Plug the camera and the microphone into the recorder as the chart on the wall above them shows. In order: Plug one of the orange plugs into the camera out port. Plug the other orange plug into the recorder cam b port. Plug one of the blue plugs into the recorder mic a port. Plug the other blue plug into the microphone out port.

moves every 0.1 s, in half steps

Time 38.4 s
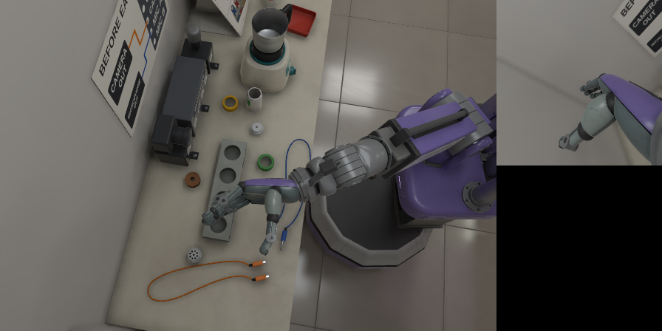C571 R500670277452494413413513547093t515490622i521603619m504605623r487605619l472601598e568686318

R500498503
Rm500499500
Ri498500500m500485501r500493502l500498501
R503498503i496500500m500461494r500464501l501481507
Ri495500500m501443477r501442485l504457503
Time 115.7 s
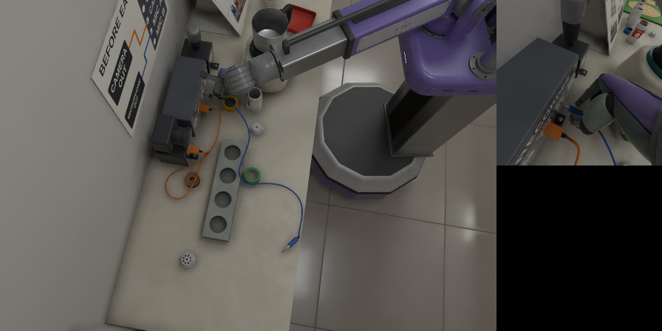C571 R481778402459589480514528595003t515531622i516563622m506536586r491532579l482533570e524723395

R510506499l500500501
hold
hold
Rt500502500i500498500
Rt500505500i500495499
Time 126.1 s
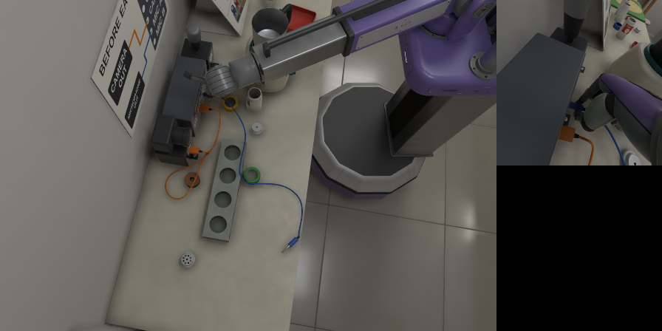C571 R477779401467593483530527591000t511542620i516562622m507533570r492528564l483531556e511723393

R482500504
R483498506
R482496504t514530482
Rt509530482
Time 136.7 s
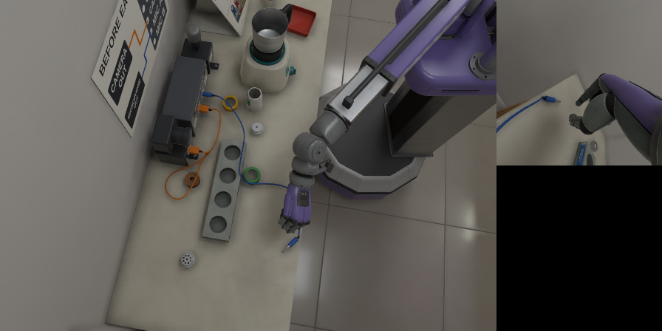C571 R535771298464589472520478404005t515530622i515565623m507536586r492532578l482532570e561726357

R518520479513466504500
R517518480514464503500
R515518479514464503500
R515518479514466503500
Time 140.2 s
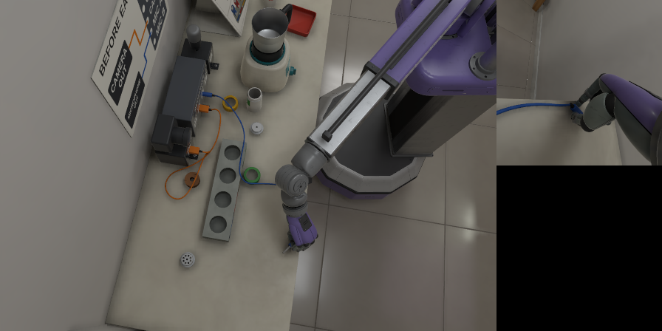C571 R541789291473593476566500425000t513536622i516561622m507536586r492531578l482532570e550735340

Rt504518493i502484496m500498496l502499496
Rt504516494m500498496r500499496l502500496
Rm500498496r500499496l502500496
Rt504516494m500498496r500499496l501499496
Rm500499496r500499496l501499496
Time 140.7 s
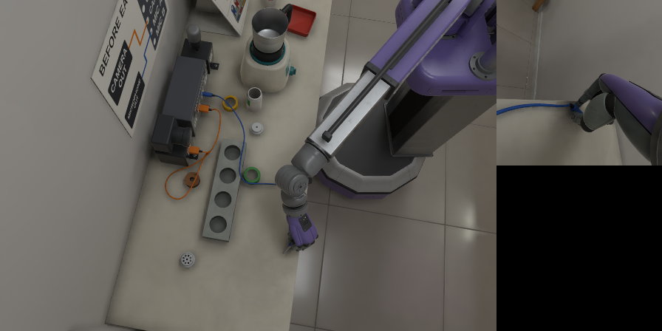C571 R541789291473593476566500425000t513537622i516559622m507533581r492530572l484531563e550735340

Ri502487496m500499496r500499496l500499496
Rm500499496r500499496
Rm500499496r500499496l500500497
R501492501m500499496r500500496
R501474501m500499496r500500496
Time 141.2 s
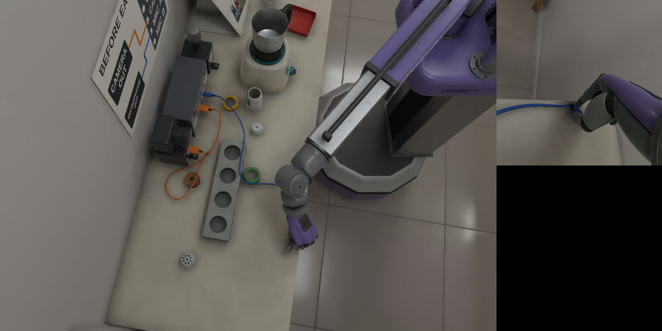C571 R541788291473593476566500425000t513536622i516559622m507532575r492529567l483530558e550735340

R493452507497502500500t504514495i502489497m500500496
R477438514493504501500t503509497i501495499r500500497l501501499
R462426521487506504500t502508497i500497499l501501501
R452416526483506506500m500501500
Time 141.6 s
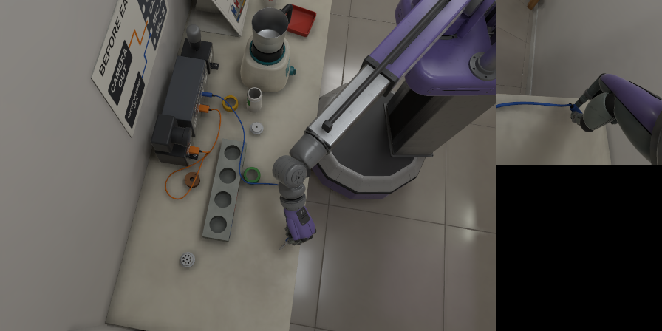C571 R538779292472592474565498424000t514536622i517559622m507532571r492529565l483531556e548726344

R445408530482508507500i500495499r499501499l500500502
R444408531482508507500t501509497i501493498
R444410531482510507500t501510497i501491498
R442408530483510506500t502512496i502489497m500500499r500500498l501500500
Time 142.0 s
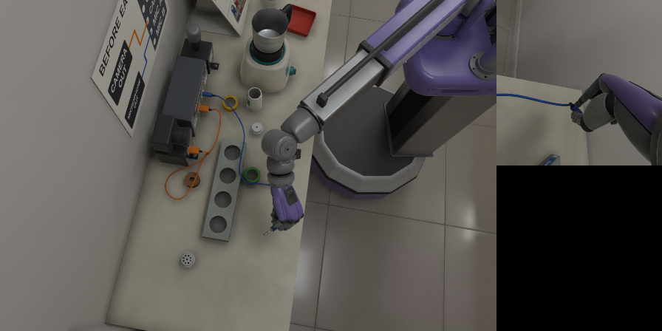C571 R525758299465586463560490421000t514537622i516561622m507533571r492529565l483531557e542714354

R444408529484508504500t502513495i502487496
R441406529484508504500t502514494i502485495
R441408531484508504500t502515494
R442410533484508501500
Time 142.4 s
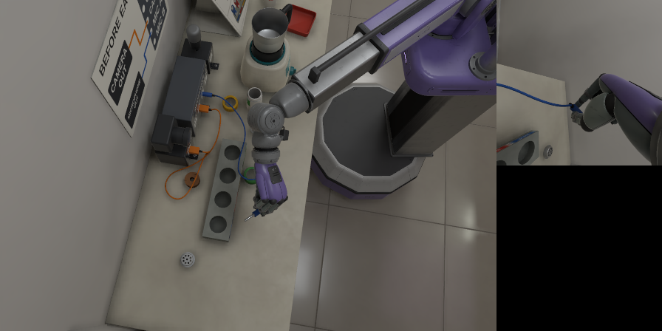C571 R513739304460581456556483419000t513537622i516560622m507533571r492529564l483531556e535702363

R442412538486510500500
R441414546487510499500
R444424557487510499500
R442434570487510499500
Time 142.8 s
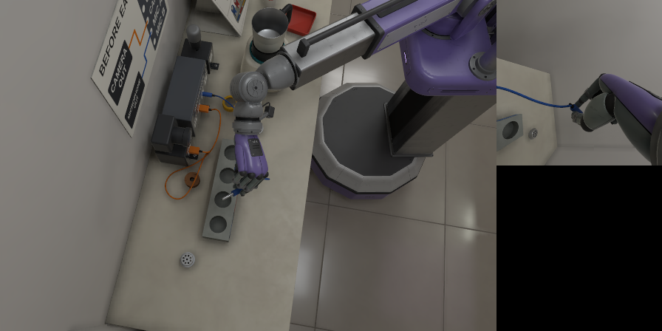C571 R501722313458577451550475417000t513537622i516560622m507533571r492529564l483531556e526690373

R447448582489512497500
R451464592490512496500
R457478601491512494500
R462490606494510494500t503514495i502487497
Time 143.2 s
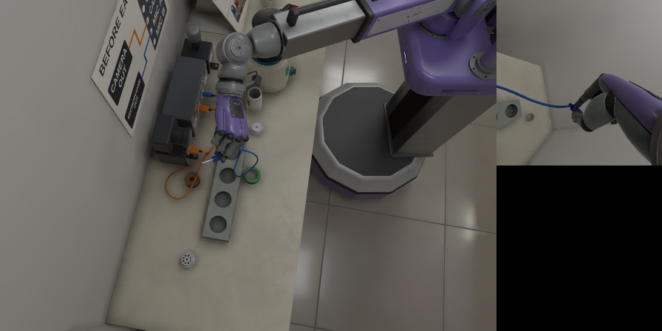C571 R490714331456574449543468416000t513537622i516560622m507533571r492529564l483531556e520686390

R467500608494510494500t503516494i502486496
R471508609494510494500t503515494
R474514609496510493500i503485495
R478518608497510492500
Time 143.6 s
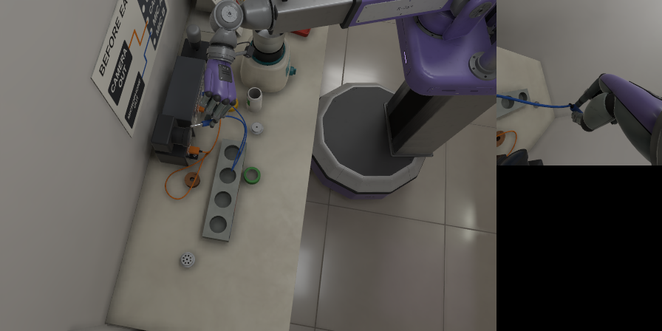C571 R484715353456574449535462414000t513537622i516560622m507533570r492529564l483531556e517689410

R481522610497510492500
R484526610497510492500
R486528610499510490500
R491528609501510490500
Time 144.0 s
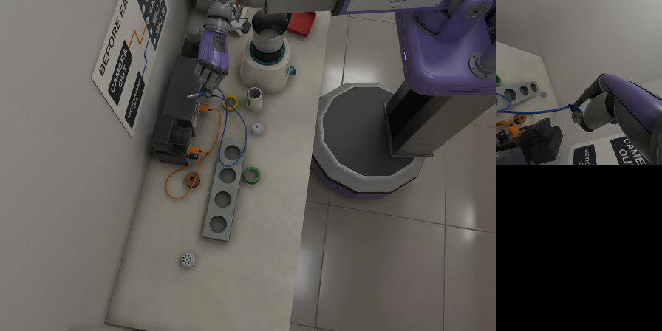C571 R480721376457576451527458413000t512537622i518559622m507533570r492529564l483531556e515694429

R495530608501510490500
R496532606501510490500
R499536606501510490500
R506540605503512489500
